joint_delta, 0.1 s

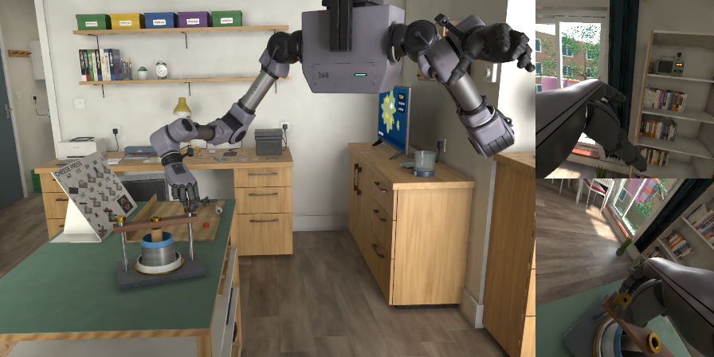R joints 2 36 101 68 -82 -59, 428 -363 196, -1 -1 -100, 40 91 -1, 21, tips 14 32 123, 22 67 125, 5 68 124, -11 40 63, -27 38 57. L joints 19 38 126 2 -74 80, 566 430 598, 79 -15 -59, -46 -78 -42, 96, tips 15 12 123, 26 -105 124, 5 -106 125, -16 -106 122, -40 -102 103. Torso joints 803. Base. Camera 1455 509 607, -84 -48 -24, -49 87 -2

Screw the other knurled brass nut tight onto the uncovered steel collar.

R401491599331662820485t505530487i499484495m500485495r500500497l500500498 L501497499498499498500
